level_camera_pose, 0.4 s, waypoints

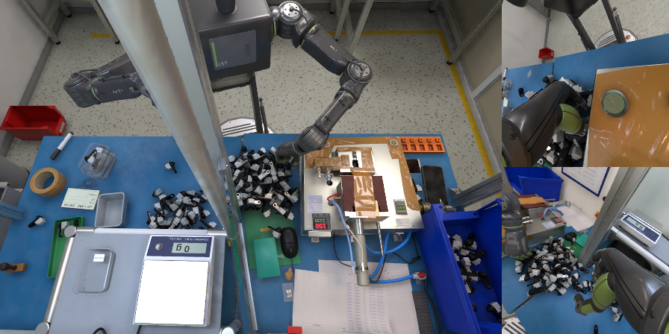R -174 768 448, 28 95 10, 38 -1 -93, 41, tips 15 9 117, 15 85 118, 6 44 75, -10 40 66, -22 40 59. L 120 991 458, 4 93 -37, 66 -30 -68, 6, tips 15 -32 125, 16 -62 126, 6 -43 74, -10 -40 66, -21 -39 60. Base. Camera 1014, -3 91 41, 100 3 0
R456692362528595510538499407041t500500500i500500500m500500500r500500500l500500500 L530748364504593463566470432006t500500500i500500500m500500500r500500500l500500500 B500500500

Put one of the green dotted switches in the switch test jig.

R456692362528595510538499407040i500499501m500499499r500499499l500500499 L530749364503592461566469432006i500499500r500500501
